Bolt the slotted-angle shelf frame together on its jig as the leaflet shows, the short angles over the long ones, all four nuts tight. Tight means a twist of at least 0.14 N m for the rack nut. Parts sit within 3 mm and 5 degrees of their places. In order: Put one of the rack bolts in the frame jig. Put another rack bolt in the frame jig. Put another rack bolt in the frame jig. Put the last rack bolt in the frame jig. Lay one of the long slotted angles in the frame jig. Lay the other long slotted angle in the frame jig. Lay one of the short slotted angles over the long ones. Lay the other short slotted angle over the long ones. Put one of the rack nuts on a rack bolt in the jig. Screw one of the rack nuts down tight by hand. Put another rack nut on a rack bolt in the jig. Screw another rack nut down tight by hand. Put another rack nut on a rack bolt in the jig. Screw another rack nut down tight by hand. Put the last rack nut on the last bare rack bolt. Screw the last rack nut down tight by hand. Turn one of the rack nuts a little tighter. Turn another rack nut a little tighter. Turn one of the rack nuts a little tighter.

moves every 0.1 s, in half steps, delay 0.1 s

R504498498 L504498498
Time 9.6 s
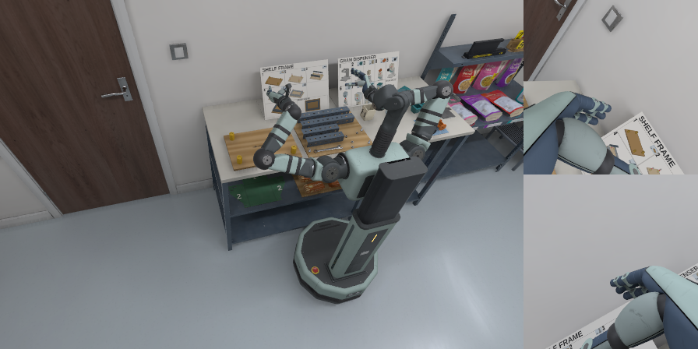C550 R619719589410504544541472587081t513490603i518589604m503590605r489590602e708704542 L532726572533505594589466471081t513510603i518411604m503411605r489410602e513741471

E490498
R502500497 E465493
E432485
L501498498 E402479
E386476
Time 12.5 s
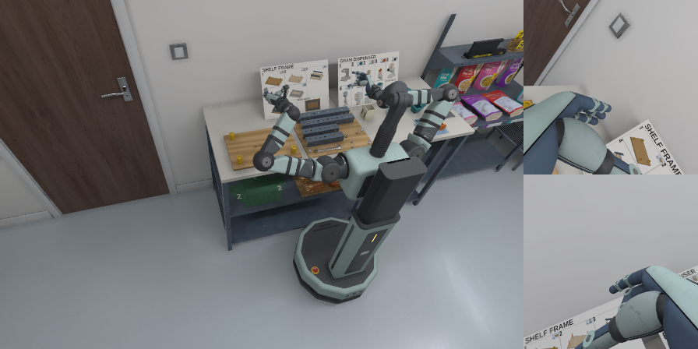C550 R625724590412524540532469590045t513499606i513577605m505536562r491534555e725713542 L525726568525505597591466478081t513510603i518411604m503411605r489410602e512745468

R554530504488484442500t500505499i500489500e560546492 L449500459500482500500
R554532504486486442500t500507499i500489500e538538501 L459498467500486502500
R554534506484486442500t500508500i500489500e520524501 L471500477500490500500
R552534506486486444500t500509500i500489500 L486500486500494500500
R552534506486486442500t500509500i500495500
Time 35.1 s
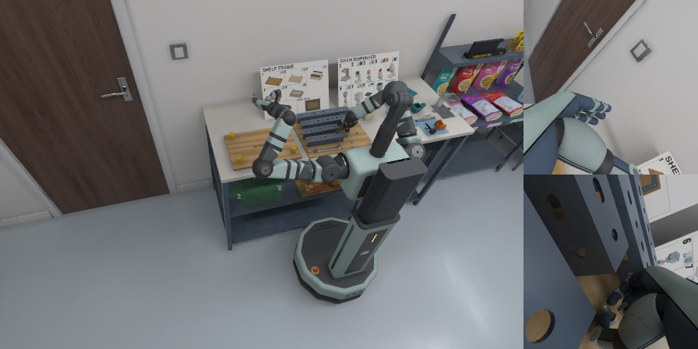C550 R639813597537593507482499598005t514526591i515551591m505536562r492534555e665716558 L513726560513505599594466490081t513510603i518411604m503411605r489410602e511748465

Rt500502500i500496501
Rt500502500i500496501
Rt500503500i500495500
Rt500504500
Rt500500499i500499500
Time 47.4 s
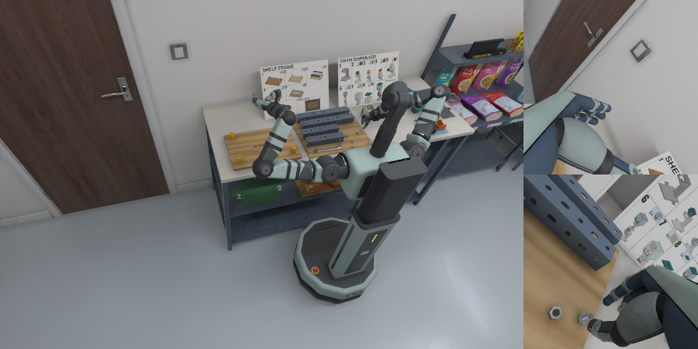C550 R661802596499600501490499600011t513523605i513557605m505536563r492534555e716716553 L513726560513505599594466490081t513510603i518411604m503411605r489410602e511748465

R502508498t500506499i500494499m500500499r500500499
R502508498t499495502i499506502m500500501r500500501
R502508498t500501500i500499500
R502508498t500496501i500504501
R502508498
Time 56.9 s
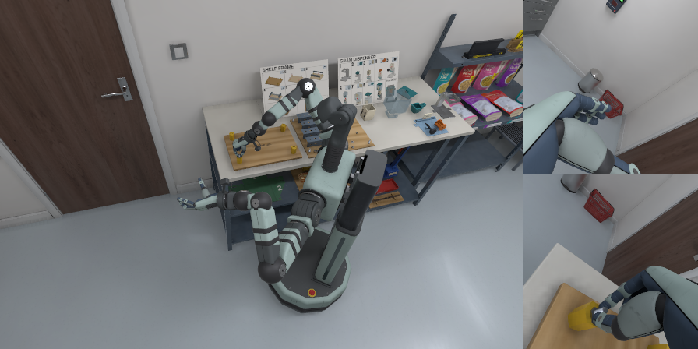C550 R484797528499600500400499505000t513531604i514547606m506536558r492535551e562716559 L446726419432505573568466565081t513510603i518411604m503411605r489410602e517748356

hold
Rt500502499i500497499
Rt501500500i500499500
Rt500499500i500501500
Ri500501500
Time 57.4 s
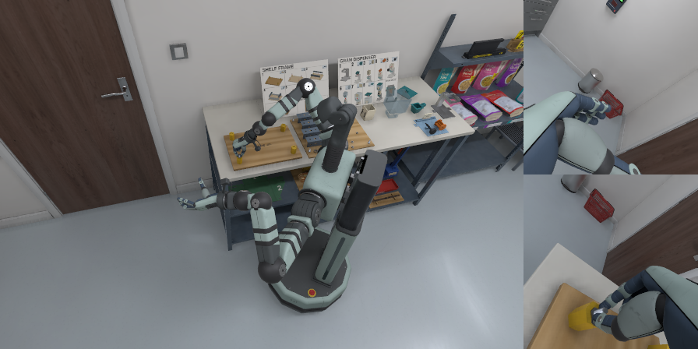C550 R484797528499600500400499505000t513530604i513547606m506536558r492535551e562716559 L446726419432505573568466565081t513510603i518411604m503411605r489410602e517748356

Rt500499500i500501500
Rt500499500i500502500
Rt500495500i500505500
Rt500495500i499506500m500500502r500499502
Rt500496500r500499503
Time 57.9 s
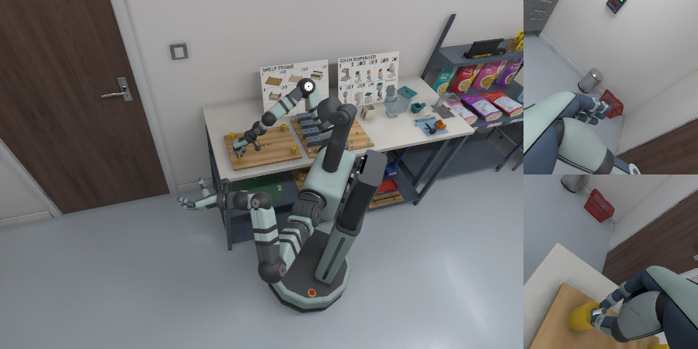C550 R484797528499600500400499505003t513528604i513550606m506536558r492535551e562716559 L446726419432505573568466565081t513510603i518411604m503411605r489410602e517748356

Rm500499503r500499503
Rm500500502r500500503
Rm500500502
Rr500500501
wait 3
R504476502
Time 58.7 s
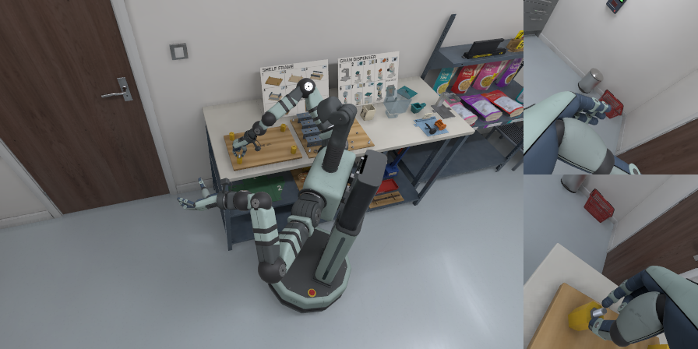C550 R484797528499600500400499505009t513524604i513555606m506536562r492534555e562716559 L446726419432505573568466565081t513510603i518411604m503411605r489410602e517748356

R507456507500502500500
R521454527504508499500
R541466549509516498500
R558482571511524498500
R569494586514530498500e553490520
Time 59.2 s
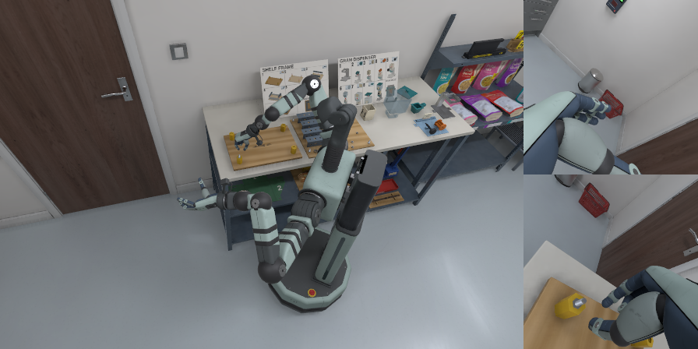C550 R489788535500600504401500513009t513524604i513555606m506536562r492534555e572711560 L446726418432505573568466565081t513510603i518411604m503411605r489410602e517748356

R575498594516532497500e551496521
R575500596516532494500
R575500596516532494500
R575500596516532494500
R576500598516532491500
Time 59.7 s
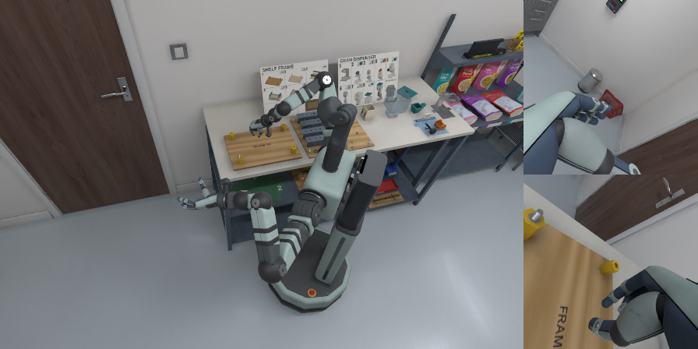C550 R507788558506599515408500539009t513524604i513555606m506536562r492534555e583710564 L446726419432505573568466565081t513510603i518411604m503411605r489410602e517748356

R576500598515532490500
R576498598513532491500e536510516
R575498596513532491500e532514517
R573500593512532489500e525514516
R567502587512530489500e517504504
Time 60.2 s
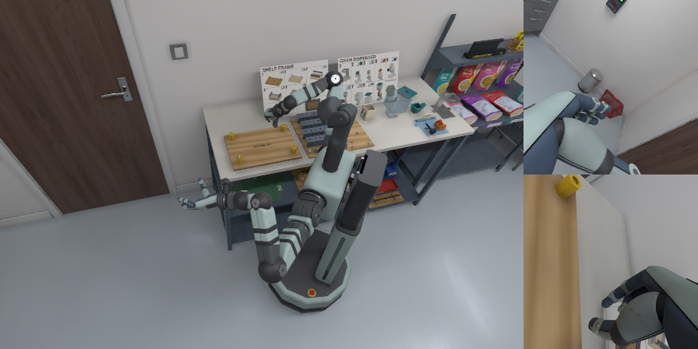C550 R530788587522595524425500566009t513524604i513555606m506536562r492534555e596713569 L446726419432505573568466565081t513510603i518411604m503411605r489410602e517748356

R554500570510524491500e509492492
R540498550507516493500e503492492
R521498524504508496500
R509500508
hold
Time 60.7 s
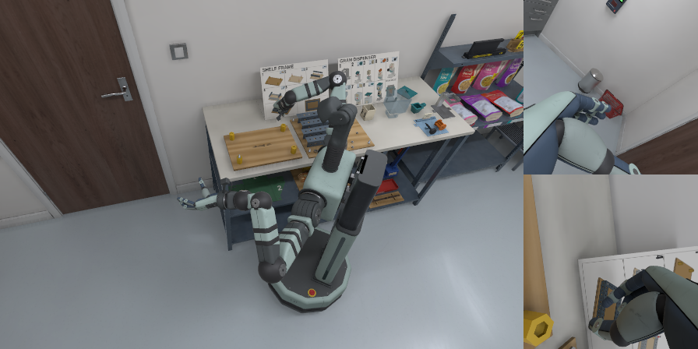C550 R541788601532591526437500578009t513524604i513555606m506536562r492534555e598712568 L446726419432505573568466565081t513510603i518411604m503411605r489410602e517748356

hold
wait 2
B501501495
B502502481
B505504463
B507506451
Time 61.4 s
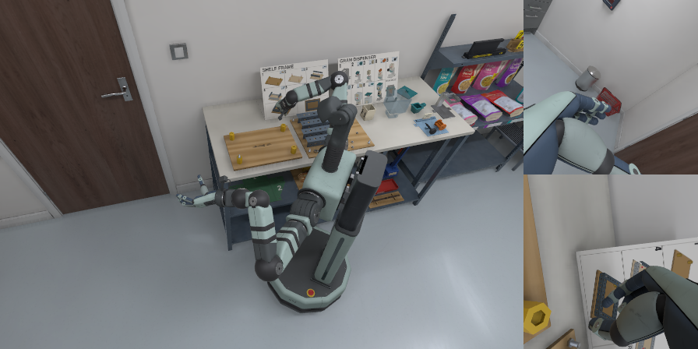C550 R548788603533591524441500581009t513524604i513555606m506536562r492534555e602712568 L443726426436505577571466561081t513510603i518411604m503411605r489410602e510748360

B507506449
B505505458
B503503476
hold
hold
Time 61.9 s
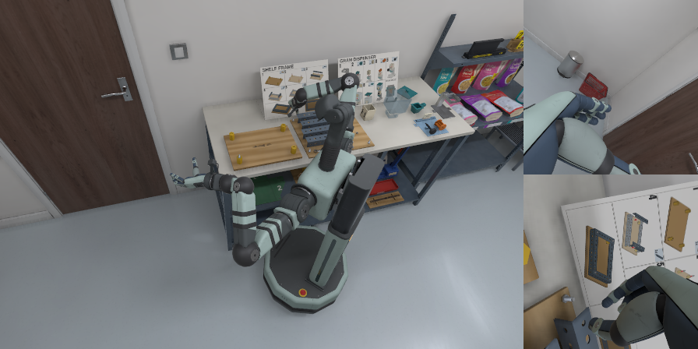C550 R562788607536591520451500587009t513524604i513555606m506536562r492534555e612712565 L436726444446505584578466552081t513510603i518411604m503411605r489410602e496748370

hold
hold
R500502503
R501516511
R501532521502500501500
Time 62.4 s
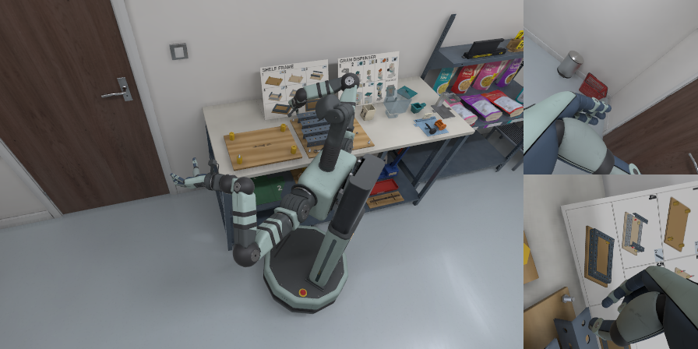C550 R562789608536591520451500587009t513524604i513555606m506536562r492534555e612712566 L437726444446505584578466552081t513510603i518411604m503411605r489410602e496748370

R501546528500498503500
R498554532
R499554524
R499550514502498501500
R501544506
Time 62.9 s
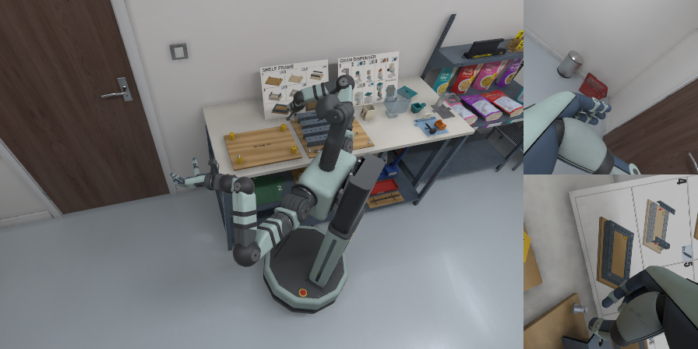C550 R561802615535592520450499587009t513524604i513555606m506536562r492534555e609718571 L437726444446505584578466552081t513510603i518411604m503411605r489410602e496748370

R502540501502500501500
R503524500
R503508500
hold
hold
hold
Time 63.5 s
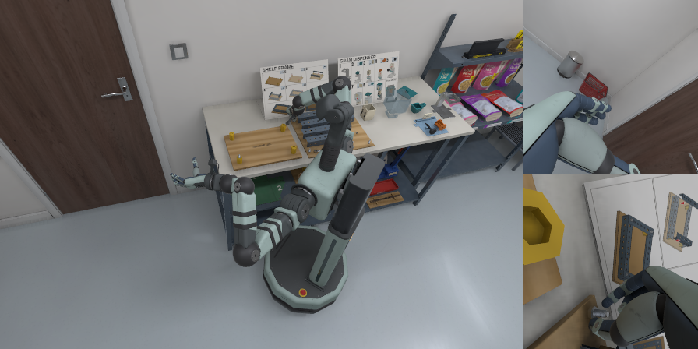C550 R561808615534592521450498587009t513524604i513555606m506536562r492534555e607721573 L437726444446505584578466552081t513510603i518411604m503411605r489410602e496748370

Rt500501500i501496500
Rt500505500i501493500
hold
Ri501493499
Rt500504500i501493499
Rt500504500
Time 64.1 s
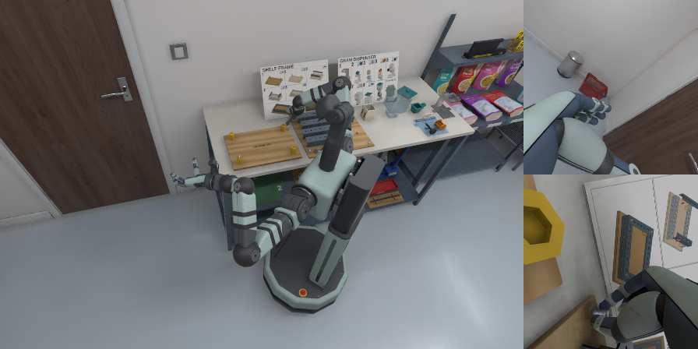C550 R561808615534592521450498587001t513528604i514547606m506536562r492534555e607721573 L437726444446505584578466552081t513510603i518411604m503411605r489410602e496748370

Rt500502499i500498499
Rt500504498i500497498m500500498r500500498
R501496498t500506498i500496498
R501478498i501494499m500500497r500500497
R501454498e519486489
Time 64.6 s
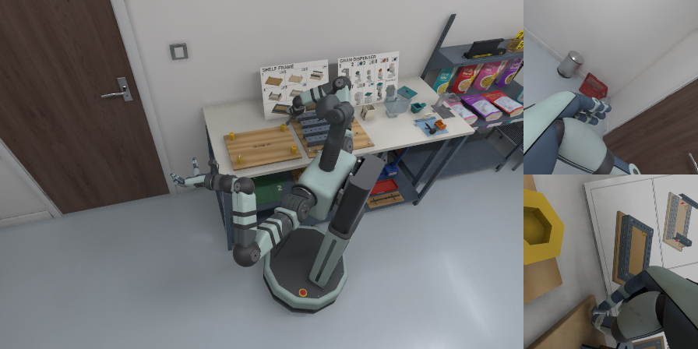C550 R561808615534592521450498587000t513529604i514546605m506536561r492534554e607721573 L437726444446505584578466552081t513510603i518411604m503411605r489410602e496748370

R498428499
R494414495500498500500m500500498r500501498
R469420481500490500500
R443442465500484500500
R419470454500480500500
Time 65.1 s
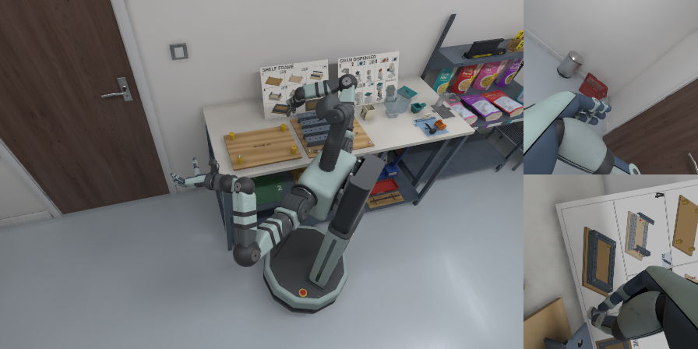C550 R558791613533592522447498585000t512530604i514546606m506536558r492535551e611714567 L437726444446505584578466552081t513510603i518411604m503411605r489410602e496748370

R404490447500474500500
R398498442498472499500
R396498441498472499500e428494484
R395498443500472500500
R397500444499472502500
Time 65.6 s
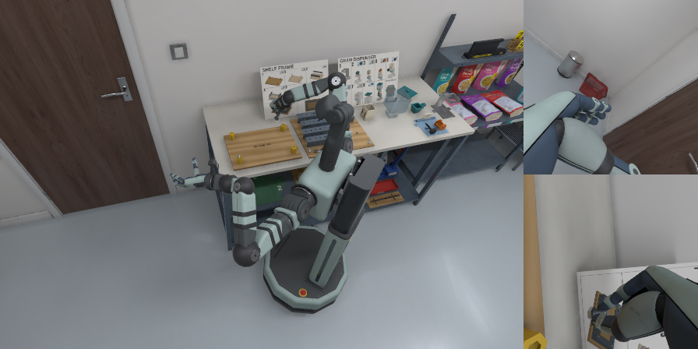C550 R529787598527591530427499569000t512530604i514546606m506536557r492535551e590709561 L436726444446505584578466552081t513510603i518411604m503411605r489410602e496748370

R394500444499470502500
R394498447500470500500
R394498447500472500500
R396498448500472500500
R398500448499470502500
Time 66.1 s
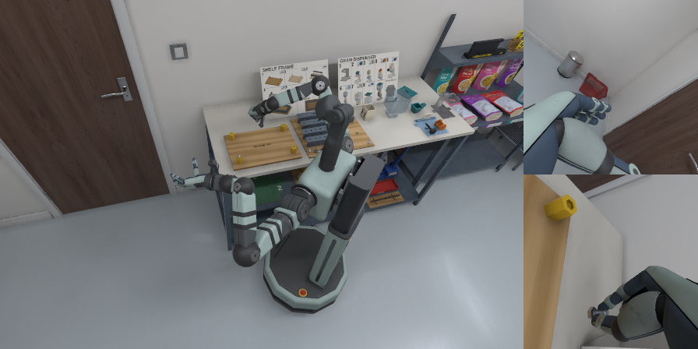C550 R499787583519591536412500547000t512530604i514546606m506536557r492535551e571711553 L436726444446505584578466552081t513510603i518411604m503411605r489410602e496748370

R398500448500472503500t502505499
R411498455502476501500e443528475
R427500463500480500500
R452510477499486502500
R473520486499490502500
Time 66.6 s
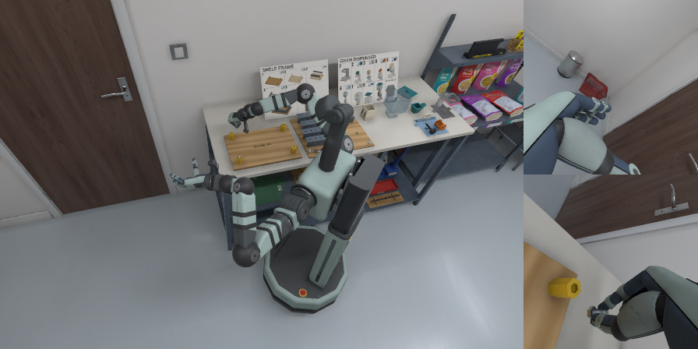C550 R476787572512591539404500528000t514529605i514546606m506536557r492535551e558716547 L436726444446505584578466552081t513510603i518411604m503411605r489410602e496748370

R489516494
hold
hold
Rt500505499
hold
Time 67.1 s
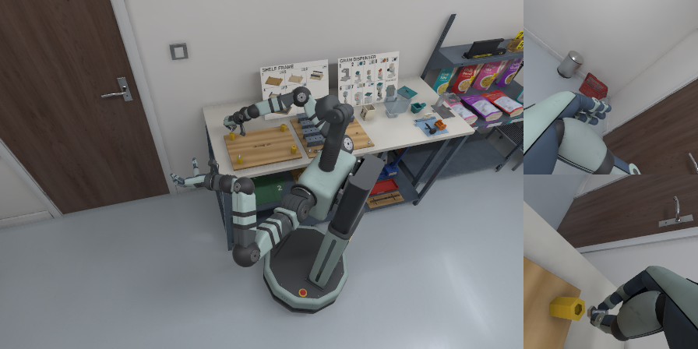C550 R472790570510591539403500524000t514530605i514546606m506536557r492535551e555719546 L436726444446505584578466552081t513510603i518411604m503411605r489410602e496748370

hold
R504498501
hold
R504498501
R503498502
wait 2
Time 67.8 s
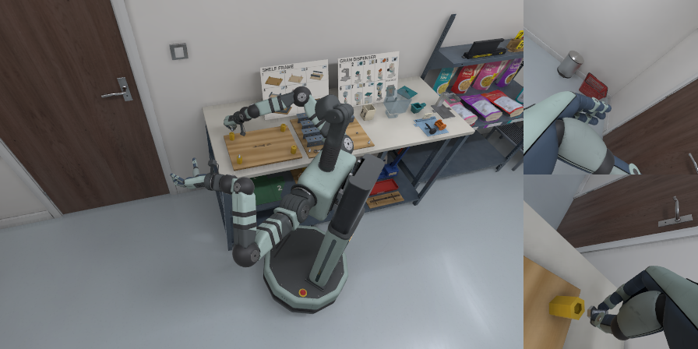C550 R472790570509591539403500524000t514529605i514546606m506536557r492535551e556719547 L436726444446505584578466552081t513510603i518411604m503411605r489410602e496748370

R502514501502498501500
R499526502
R498530503500498500500t499505499i501494498
R500528503
R503516502
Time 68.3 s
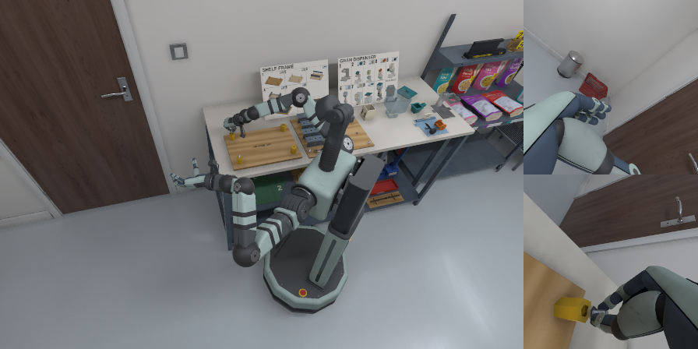C550 R471795571509591540403500522000t513529605i514545606m506536557r492535551e554722548 L436726444446505584578466552081t513510603i518411604m503411605r489410602e496748370

R503504500
hold
hold
R504486501
R504476501
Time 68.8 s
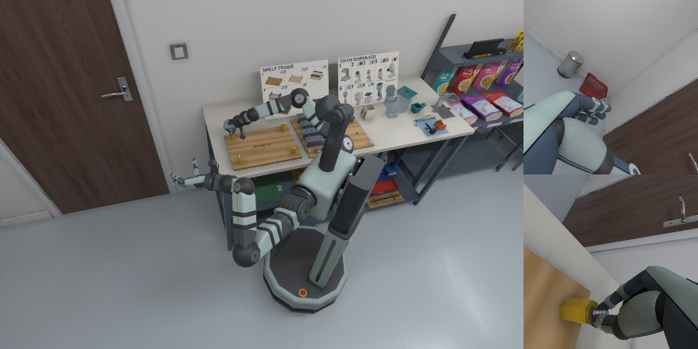C550 R471796571509591540403500522000t512529605i514545606m506536557r492535551e554722548 L436726444446505584578466552081t513510603i518411604m503411605r489410602e496748370

R503478500
hold
hold
hold
R502514501500496500500t502505498
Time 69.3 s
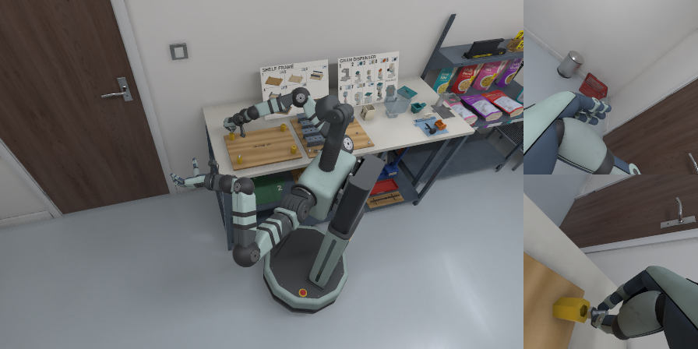C550 R471793571509591540403500522000t512529605i514545606m506536557r492535551e555720547 L436726444446505584578466552081t513510603i518411604m503411605r489410602e496748370

R500524500500492500500
R502518501
R502504501
hold
hold
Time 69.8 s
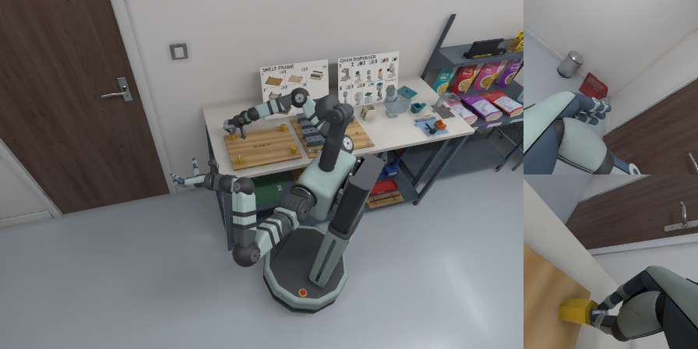C550 R471797571508591540402500519000t513529605i514545606m506536557r492535551e554722548 L436726444446505584578466552081t513510603i518411604m503411605r489410602e496748370

hold
Rt500504499i500497499
Rt500501500i500499500
Rt500499500i500501500
hold
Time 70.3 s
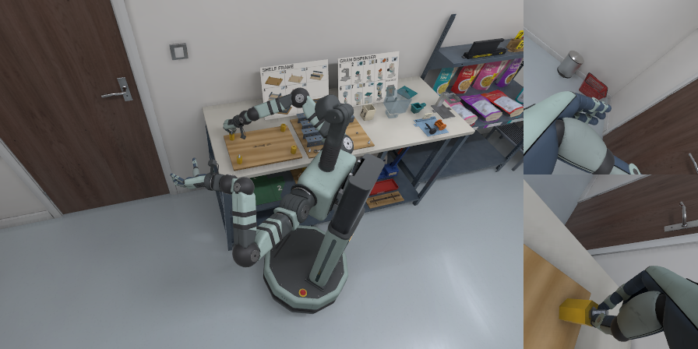C550 R471797571508591540402500519000t513529605i514546606m506536557r492535551e554722548 L436726444446505584578466552081t513510603i518411604m503411605r489410602e496748370

Rt500499500
Rt501499500i500503500
Rt500498500i499506500
Rt500494499i498515499m500500502r500500501
Ri498517499m500500503r500499503
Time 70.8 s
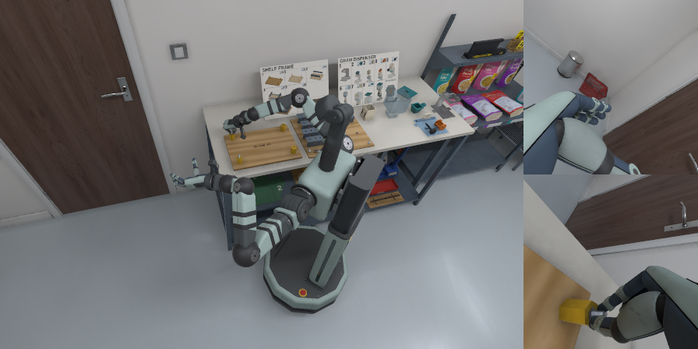C550 R471797571508591540402500519002t513526605i514545606m506536557r492535551e554722548 L436726444446505584578466552081t513510603i518411604m503411605r489410602e496748370

Rt500497499i499510499m500500504r500499504
Rt500501500i500501499m500500502
Rm499500502r500500502
hold
Ri500498500r500500501
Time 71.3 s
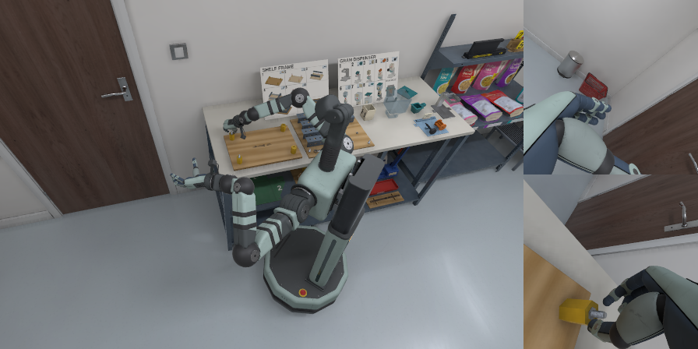C550 R471797571508591540402500519011t513523604i513556605m505536561r492534555e554722548 L436726444446505584578466552081t513510603i518411604m503411605r489410602e496748370

Rt500501500
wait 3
R504478501
R508458503499500502500
R527452511496506502500
R551464522493514502500
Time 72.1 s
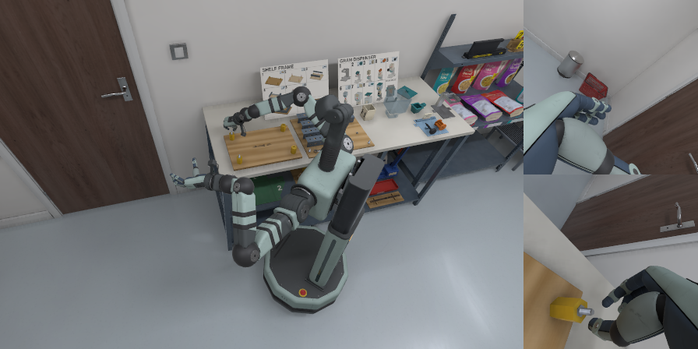C550 R473790572508592539402500520009t513524604i513555605m505536562r492534555e558718549 L436726444446505584578466552081t513510603i518411604m503411605r489410602e496748370

R574478535489522504500
R591492543486528504500
R598498547485530506500e573490550
R602498548485530506500
R602498548485530506500
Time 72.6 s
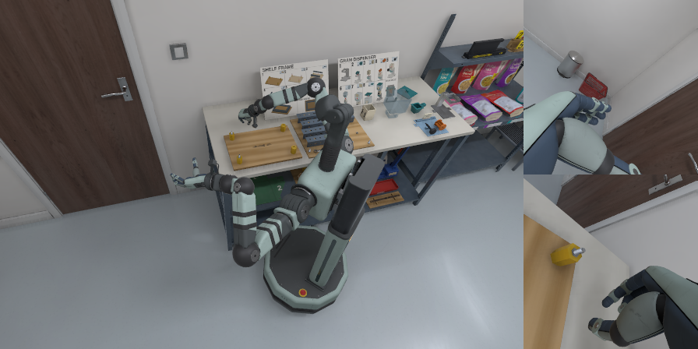C550 R496788582511596525410499544009t513524604i513555605m505536562r492534555e577713560 L437726444446505584578466552081t513510603i518411604m503411605r489410602e496748370

R604500546485530506500
R604500546485530509500
R604498549487532510500
R604500549487532510500
R602500548487530510500e596530527
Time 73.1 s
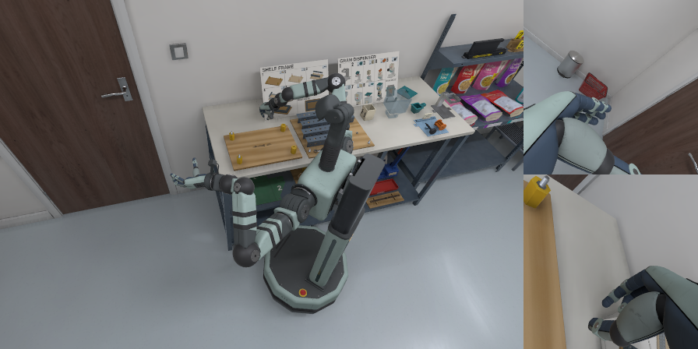C550 R521788594508599511424499565009t513524604i513555605m505536562r492534555e597714567 L437726444446505584578466552081t513510603i518411604m503411605r489410602e496748370

R601500546490530510500e595538524 L503498500
R593500543491528508500
R575500531491522508500e570544515
R552500521493514505500e550544514
R529500512498508503500e524528509
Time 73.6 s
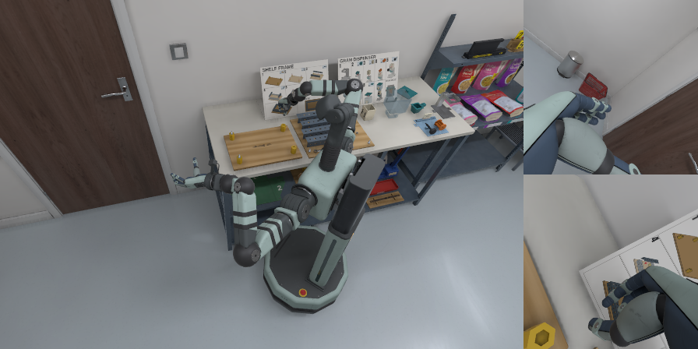C550 R544788604500600500442500582009t513524604i513555605m505536562r492534555e621724573 L437726444446505584578466552081t513510603i518411604m503411605r489410602e496748370

R509498505500504500500e505508504
Re497498500
hold
B500500499
B500502495
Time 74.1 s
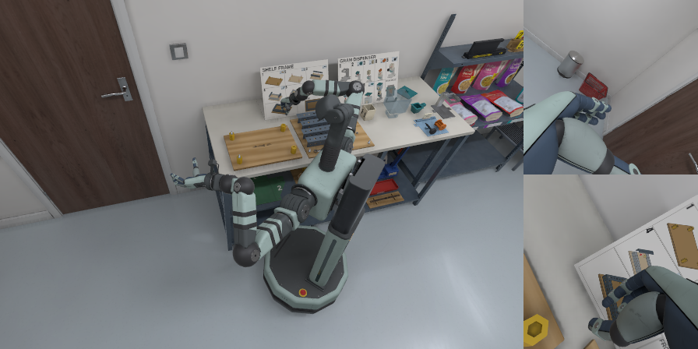C550 R546788605499600500444500583009t513524604i513555605m505536562r492534555e625728574 L437726444446505584578466552081t513510603i518411604m503411605r489410602e496748370

B500506487
B500510477
B500514468
B501517460
B501521451
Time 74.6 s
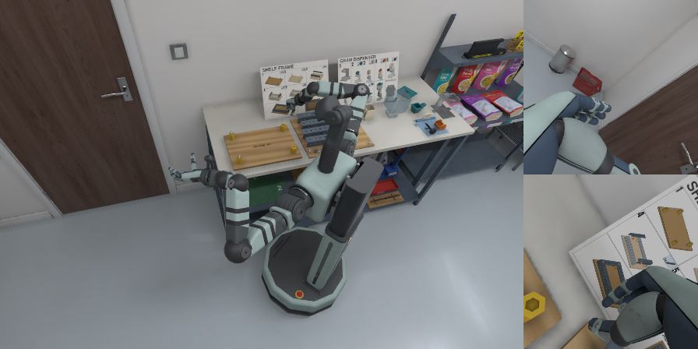C550 R555788604499600500451500587009t513524604i513555605m505536562r492534555e630728568 L433726452453505588582466546081t513510603i518411604m503411605r489410602e488748373

B501524444
B501527437
B502530431
B502532426
B502533422
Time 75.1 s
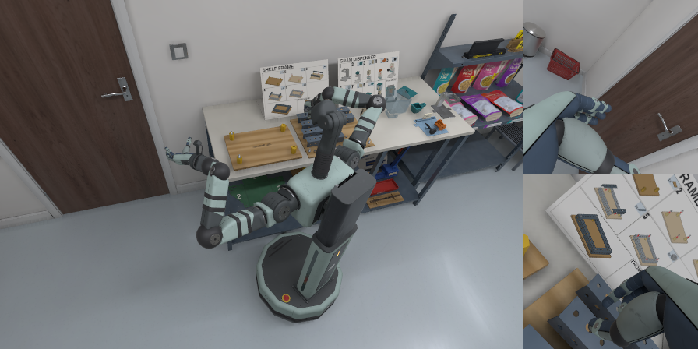C550 R580788597499600500472500596009t513524604i513555605m505536562r492534555e643728546 L427726477474505596590466526081t513510603i518411604m503411605r489410602e463748386

B502534420
B503535418
B503535418
B502535419
B502534420
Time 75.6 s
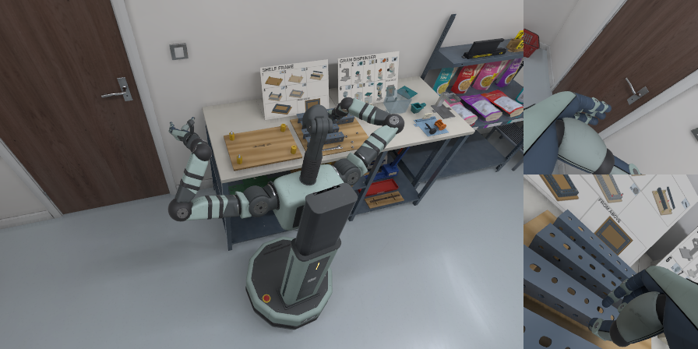C550 R609788580499600500502500600009t513524604i513555605m505536562r492534555e654728513 L426726511504505600594466498081t513510603i518411604m503411605r489410602e435748413

B502532424
B502531428
B502529433
B502526439
B501523447
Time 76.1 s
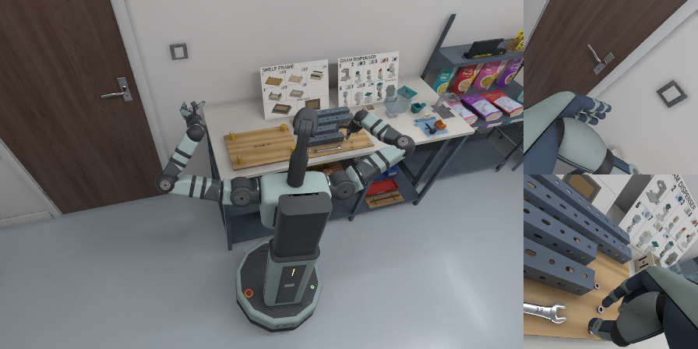C550 R630788555500600500531500595009t513524604i513555605m505536562r492534555e654728474 L436726542533505594589466471081t513510603i518411604m503411605r489410602e414748450

B500520454
B500516462
B500512472
B500508481
B500504490
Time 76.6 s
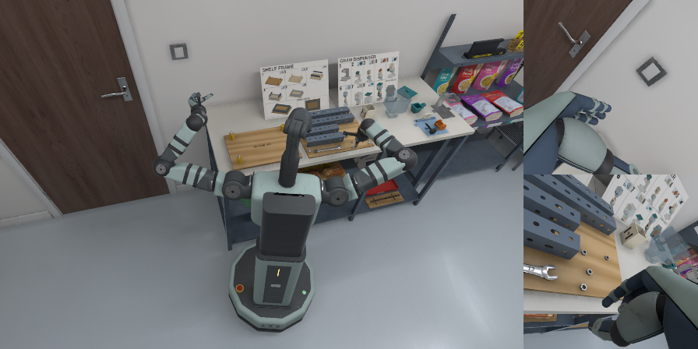C550 R637788543500600500543500590009t513524604i513555605m505536562r492534555e651728460 L443726554544505589585466460081t513510603i518411604m503411605r489410602e410748464

hold
hold
hold
hold
R500498500
R511498513
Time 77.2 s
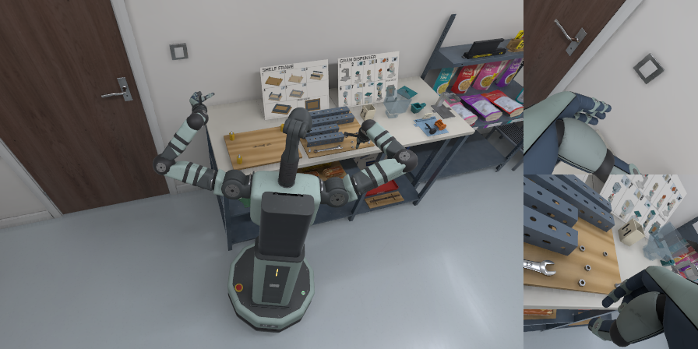C550 R638788542500600500544500590009t513524604i513555605m505536562r492534555e651728458 L444726555545505589585466459081t513510603i518411604m503411605r489410602e410748467

R524500529
R538500547
R547498559500498500500
R552498566
R553498569
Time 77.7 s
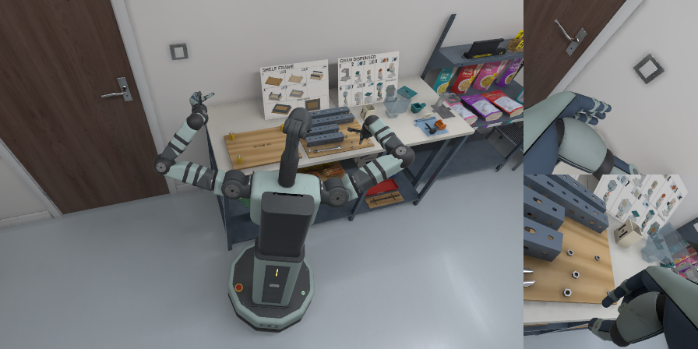C550 R645788551499600500543501590009t513524604i513555605m505536562r492534555e649727464 L444726555545505589585466459081t513510603i518411604m503411605r489410602e410748467

R552496568502498499500
R551500564
R545514555
R535530546
R521540526
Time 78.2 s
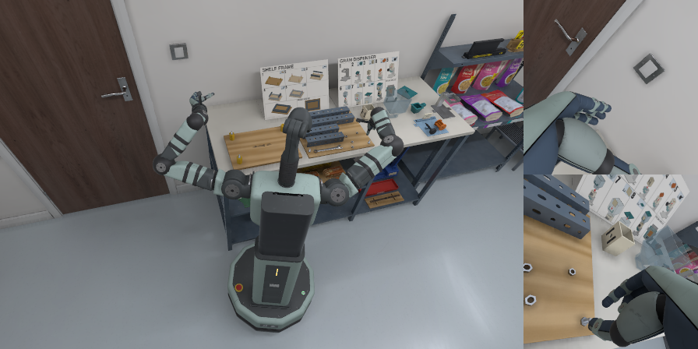C550 R659789569499600500542501591009t513524604i513555605m505536562r492534555e642728479 L444726555545505589585466459081t513510603i518411604m503411605r489410602e410748467

R508540510
R504524499
hold
hold
hold
